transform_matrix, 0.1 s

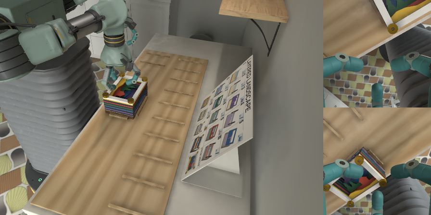R 467 -150 1030, 0 0 -100, -95 -33 0, 44, tips 0 -30 133, 26 15 133, -26 16 133. L 363 112 1029, 0 0 -100, -3 -100 0, 44, tips 0 30 132, 26 -15 132, -26 -15 133. Base. Camera 770 -735 1499, -19 73 -66, 96 28 3
right matrix: 0.327 -0.945 -0.003 0.467 -0.945 -0.327 -0.001 -0.150 0.000 0.003 -1.000 1.030; gripper: 0.044; thumb: 0.000 -0.030 0.133; index: 0.026 0.015 0.133; middle: -0.026 0.016 0.133
left matrix: 1.000 -0.031 0.000 0.363 -0.031 -1.000 0.002 0.112 0.000 -0.002 -1.000 1.029; gripper: 0.044; thumb: 0.000 0.030 0.132; index: 0.026 -0.015 0.132; middle: -0.026 -0.015 0.133
base: 0.000 0.000 0.000

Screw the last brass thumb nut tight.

done
